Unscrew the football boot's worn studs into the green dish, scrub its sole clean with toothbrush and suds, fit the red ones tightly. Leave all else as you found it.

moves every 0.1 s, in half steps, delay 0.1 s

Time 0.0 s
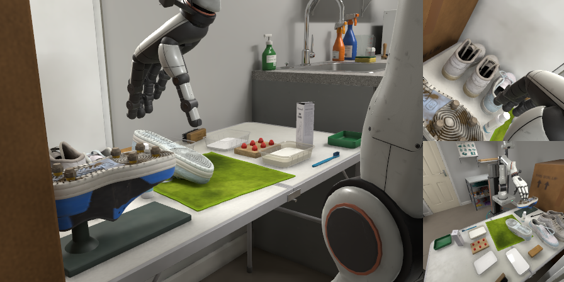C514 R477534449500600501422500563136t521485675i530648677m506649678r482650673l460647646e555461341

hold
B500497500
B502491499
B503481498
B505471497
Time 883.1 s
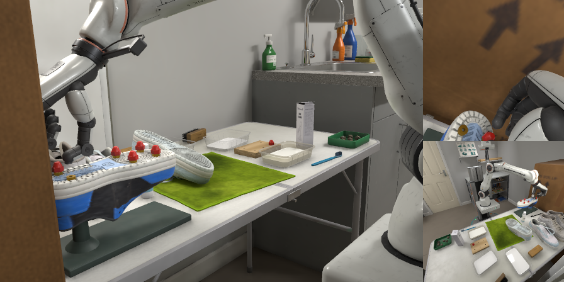C514 R433550420496600500423497436008t524545654i525588657m509561605r486557594l470556584e559470426

R499504497497420498500
R501506498497422498500
R503506499499428497500
R504504498499446497500
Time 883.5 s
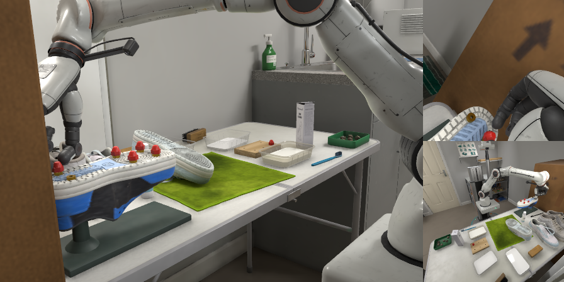C514 R433551419498600498472497404008t524545654i525588657m509561605r486557594l469555585e542482432

R504502498498474496500
hold
hold
hold
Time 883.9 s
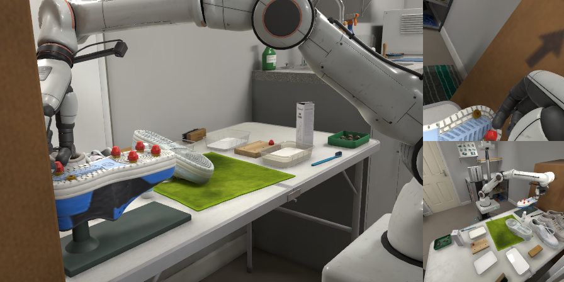C514 R433552419499600497489497401008t524545654i525588657m509561605r486557594l469555585e533492433

Rt500505501i501495500
hold
Rt500504500i500495500
Rt500498500i500495500
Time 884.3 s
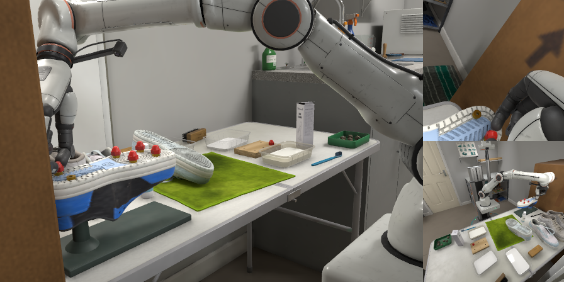C514 R433552419500600497489497401003t524549655i525584657m509561605r486557594l469555585e533492433

Rt500499499i500499499
Rt501503498i501497498m500500499r500501498l501501499
R502498501500510500500m500500496r500500496l501501497
R502498501500536500500i500496499m500499495r500500496l501501496
R503498502502558501500m500500495r500500496l501501496
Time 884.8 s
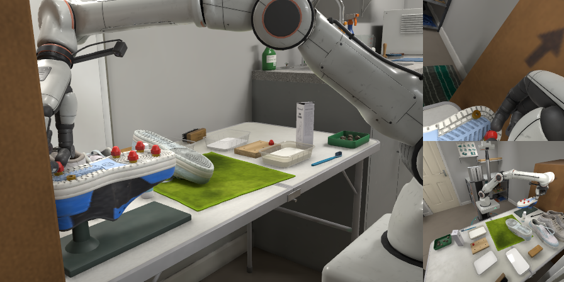C514 R433552419500600497486497401003t524548654i526583656m509561604r486557592l470556583e534491433

R503498502501570503500m500500495r500500496l501501497
R502498504501578503500m500500496r500500496l500501497
R505498503501578503500m500501497r500501497l500501497
R505498503502576504500r500502498l500500499
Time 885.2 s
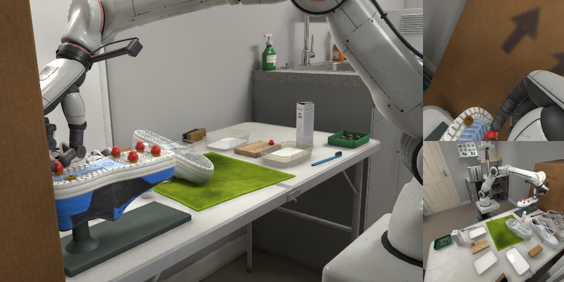C514 R433552419499600497440498420002t525548654i526582656m509561597r486557587l470557578e549476430

R505498503502570504500m500501500
R506498501502564504500t500503499m500500501r500501500
R506500501503554502500r500500501l501500501
R504500500503548502500m500500501
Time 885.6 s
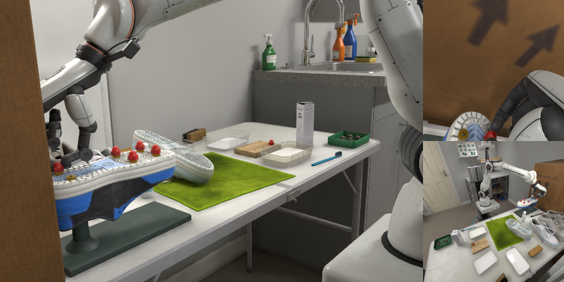C514 R433552420498600498408497462002t525548654i526582657m509562596r486559585l469557577e563468424

R504500500503546502500m500500501
R504500500502544501500
R504500500502542501500i501497498
R504500500503542499500
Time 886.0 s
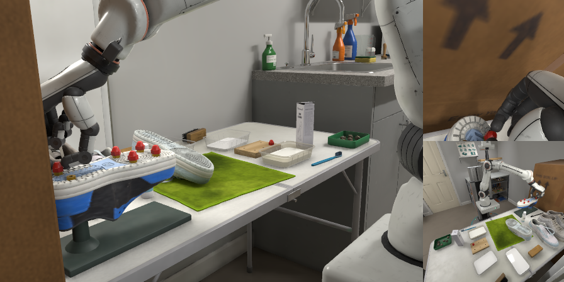C514 R433552420497600499400497500002t525549654i526582657m509562597r486558586l470557578e570465420

R504500500503544499500
R503500499503546499500
R503500499503548499500
R503500499504542500500
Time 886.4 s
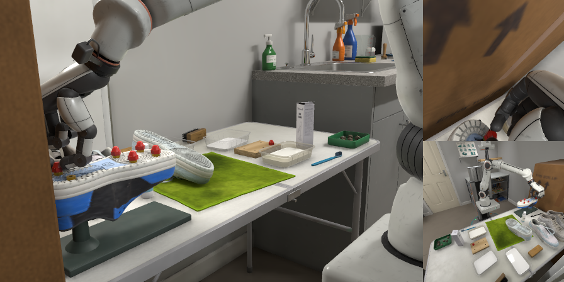C514 R434552420497600500406497533002t524549654i526582656m509562597r486558586l470557578e569465417

R502498501503524502500
R502500501502508501500
Rt500504499i500496499
R502500501501500498500t500505499m500500499r499500499
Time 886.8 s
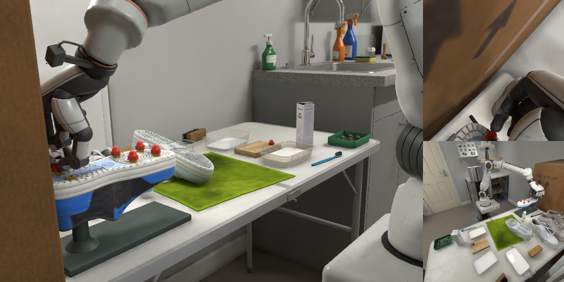C514 R434552420496600502412496548002t524548654i526582656m509562597r486558586l470557578e569466416

Ri501495498m500500498r499501498l500500499
Rt501506498i501494498m500501498l500500498
R502500501t501504498i501496498m500500499l500500499
Rt500501500i500499500m500500501r500500501l501500501
R502498501500494500500t500499500i500501500
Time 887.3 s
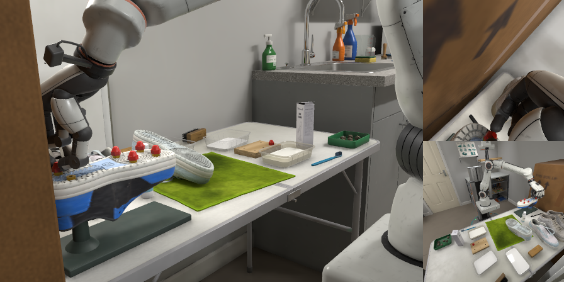C514 R434551420497600502412496548002t524549654i526582656m509563595r486559585l469557577e568466416

R502494501500476500500t500498500i500502500r500499501
R502492501500460500500t500497500i500503500
R501490503500454500500t500497500i499505500m500500503r500499502l500499502
R499490502498454499500m500499506r500498504
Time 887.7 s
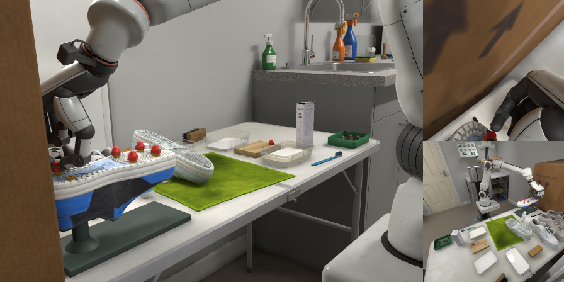C514 R434551420497600502406496533005t524547655i526584656m509562596r486558586l470557578e570465418

R500492500497458501500m500500507r500498504l500500502
R500496500498460503500m500499504r500500503l500500502
R501496503499460502500m500500503r500500503l500500502
R502498501497458501500t500501500l500500502
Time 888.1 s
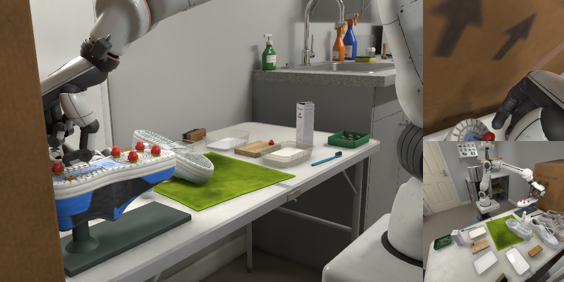C514 R433550420497600502400497501009t524545655i525588657m509561603r486556590l469557581e570465420

R500498500497456501500r500500502l501500502
R500498500497452501500
R498496499497448501500l501499501
R500498500498444499500l500499501
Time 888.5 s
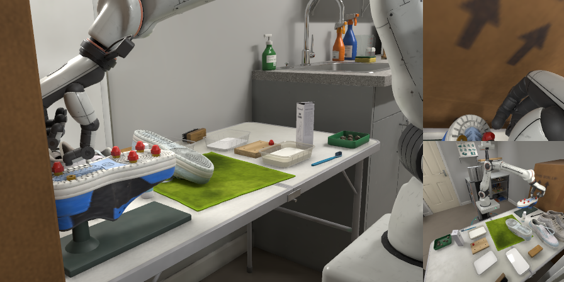C514 R433550420496600501405497468008t524545655i525588657m509561605r486557593l469556583e566467423

R500498500498438499500
R501498498497432498500
R501502498497426498500l501500501
R499506497497424498500
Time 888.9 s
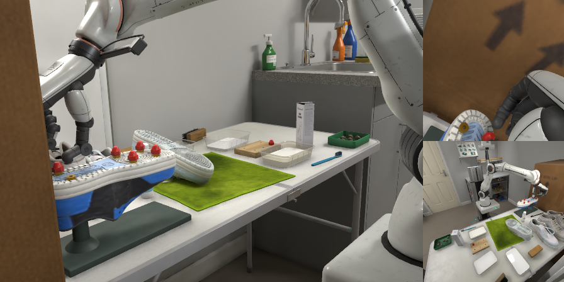C514 R433550419497600499435498424008t524545655i525588657m509561605r486557593l469555584e551475429

R501508498497430498500
R503506499497440498500
R503502499499468497500
R503498499499490497500
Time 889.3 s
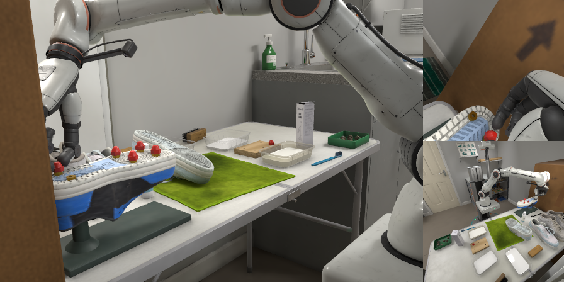C514 R433552419498600498474497403008t524545655i525588657m509561605r486557593l470556585e539485432

hold
hold
Rt500504500i500496500
Rt500505500i500495500
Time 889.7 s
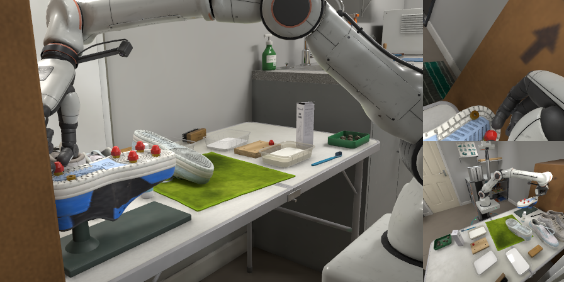C514 R433552419499600497478497402008t524545655i525588657m509561605r486557593l470556585e537488433

Ri500495500
Rt500498500i501495500
Rt500501499i500498499
Rt501503498i501497498m500500498r500501497l500500497
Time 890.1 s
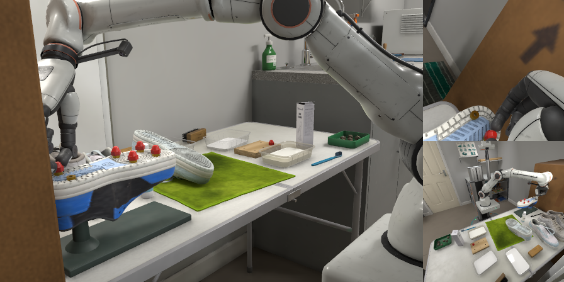C514 R433552419499600497478497402003t524547655i525583657m509561605r486557593l470556585e536488433

R502500501500508500500m500500496r500501496l500500496
R502498501500530500500t501504499i501496499m500500496r500500496
R503498502502550501500i500496499m500500496r500501497l500501497
R503498502501566503500
